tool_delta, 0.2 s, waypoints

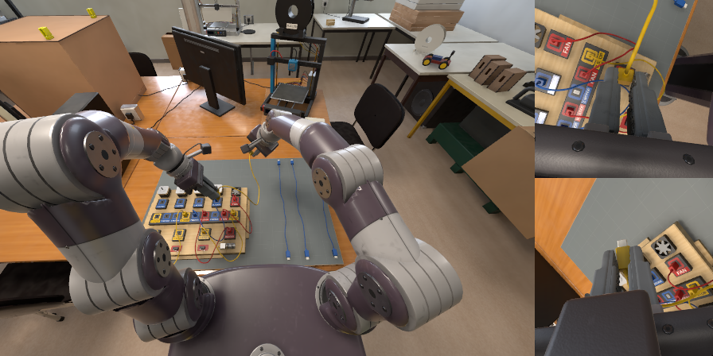R -53 500 527, -39 84 38, 69 54 -48, 14. L -172 502 334, 49 87 -5, 23 -18 -96, 14. Base. Camera 760, 0 79 62, 100 0 0

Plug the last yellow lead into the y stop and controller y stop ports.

R446481499501492517486 L459486474511503511486 B500500500
